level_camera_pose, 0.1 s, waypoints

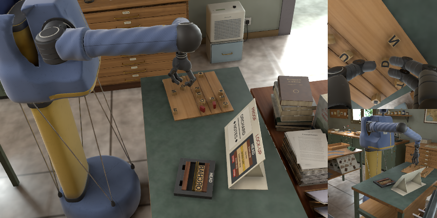R 17 1232 1680, 0 100 0, -82 0 58, 27, tips 0 -25 159, 15 24 160, -15 24 160. Camera 1289, -5 64 77, 100 7 0
R504808670500600500418500558027t500500500i500500500m500500500

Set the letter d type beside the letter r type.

R504810674500600500419500558026
